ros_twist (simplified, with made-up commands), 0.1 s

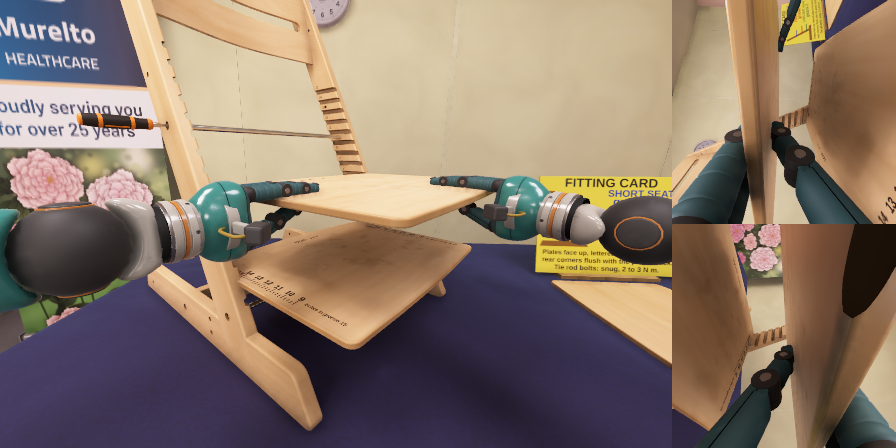R 629 -292 277, 91 41 2, -2 -2 100, 2, tips 0 5 151, 12 25 158, -12 25 158. L 588 -37 273, 63 -77 -2, 1 3 -100, 3, tips 0 -9 149, 12 -29 158, -12 -28 158. Base. Head -11 14. Camera 201 -18 349, 95 -18 -25, -19 -98 0

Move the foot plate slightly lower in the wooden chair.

right_twist: {linear: {x: 0.027, y: 0.019, z: 0.003}, angular: {x: 0.09, y: 0.03, z: -0.02}}
right_gripper: {position: 0.000}
right_thumb: {thumb_x: 0.000, thumb_y: 0.000, thumb_z: 0.000}
right_index: {index_x: 0.000, index_y: 0.000, index_z: 0.000}
right_middle: {middle_x: 0.000, middle_y: 0.000, middle_z: 0.010}
left_twist: {linear: {x: 0.027, y: 0.016, z: 0.004}, angular: {x: 0.00, y: 0.00, z: 0.00}}
left_gripper: {position: 0.000}
left_thumb: {thumb_x: 0.000, thumb_y: 0.000, thumb_z: -0.010}
left_index: {index_x: 0.000, index_y: 0.000, index_z: 0.000}
left_middle: {middle_x: 0.000, middle_y: 0.000, middle_z: 0.000}
cmd_vel: {linear: {x: 0.000, y: 0.000}, angular: {z: 0.00}}
head: {pan: 0.00, tilt: 0.00}
